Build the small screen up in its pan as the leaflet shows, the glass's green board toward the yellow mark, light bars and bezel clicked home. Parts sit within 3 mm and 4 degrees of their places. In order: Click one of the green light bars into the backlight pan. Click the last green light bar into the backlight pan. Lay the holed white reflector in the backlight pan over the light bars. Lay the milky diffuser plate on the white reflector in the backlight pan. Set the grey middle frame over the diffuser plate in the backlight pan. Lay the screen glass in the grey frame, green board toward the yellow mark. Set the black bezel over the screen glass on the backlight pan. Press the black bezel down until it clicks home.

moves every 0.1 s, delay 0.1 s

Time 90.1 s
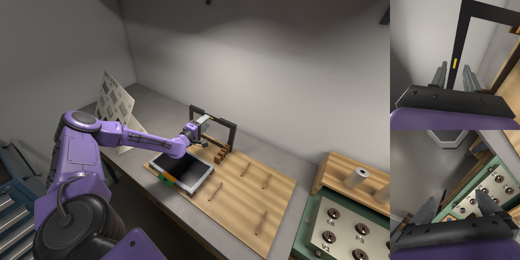C542 R614616247500600500477500597094e619563163 L518631412561500579500600500039e426579336

hold
hold
hold
L504500506
L508500511
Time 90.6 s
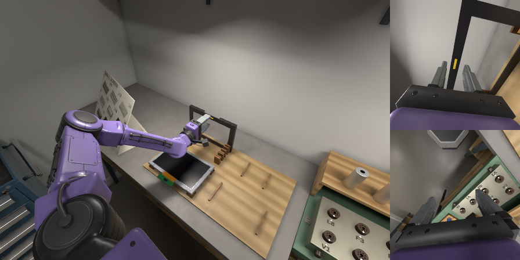C542 R614616247500600500477500597094e619563163 L519630412561500579500600500039e427579337

L510500514
L510501512
L507500509
L504500505
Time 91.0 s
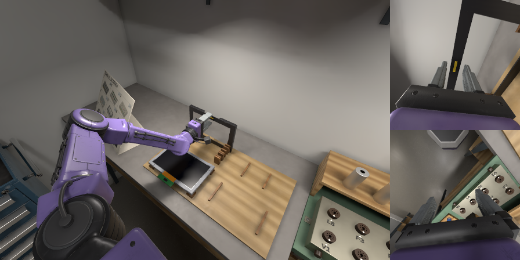C542 R614616247500600500477500597094e619563163 L521631416561500579500600500039e431579339

hold
L500500501
hold
L500500500500500500461
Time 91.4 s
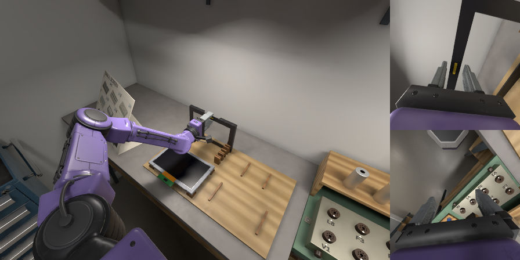C542 R614616247500600500477500597094e619563163 L522631418561500579500600500039e432579340

hold
hold
L500500500
hold
hold
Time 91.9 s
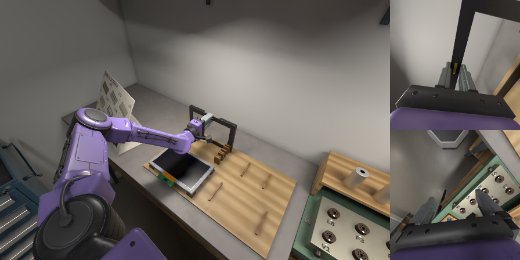C542 R614616247500600500477500597094e619563163 L522631418561500579500600500022e432579340

L500490500
L500479500
L500466500
L499458499
L498456499498496497500
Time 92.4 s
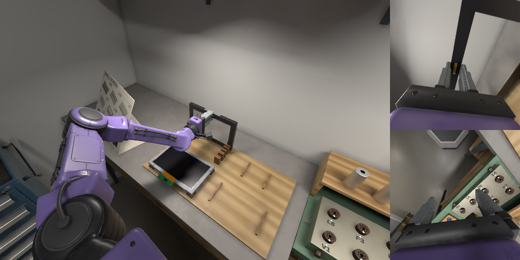C542 R614616246500600499477501597094e619563163 L522627418561500579500600499022e429578338

L495457498496490493500
L491462496491482486500
L487468493488475482500
L482476488485472479500
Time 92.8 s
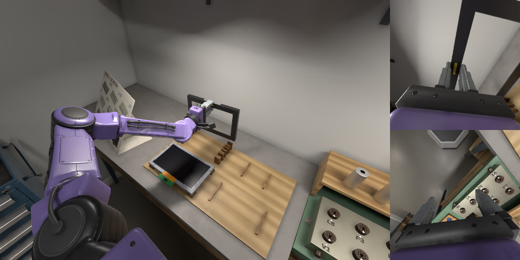C542 R614616246500600500477500597094e619563163 L521611417553500585507600495022e425575336

L479484484484470478500
L475492481483470477500
L474497479483470477500
L473502477482470477500
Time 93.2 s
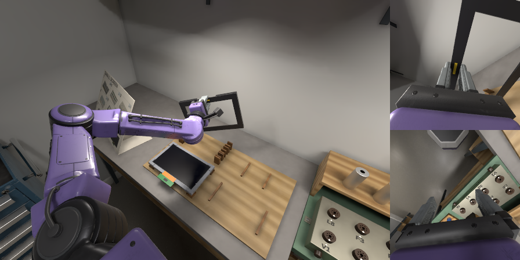C542 R614616247500600500477500597094e619563163 L514604413523507597535592485022e426573336

L472506474482470477500
L472509472482470477500
L472513470482470477500
L472516469482470477500
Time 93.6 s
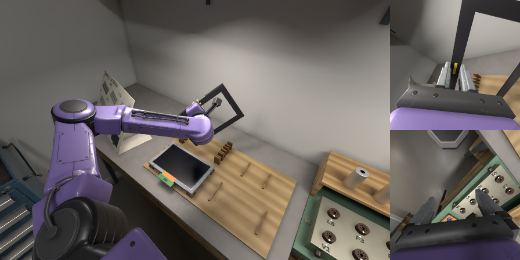C542 R614616247500600500477500597094e619563163 L505606404494526596563576484022e428571337

L472520468482470477500
L472523467481469477500
L473525466481469477500
L474526465481469478500
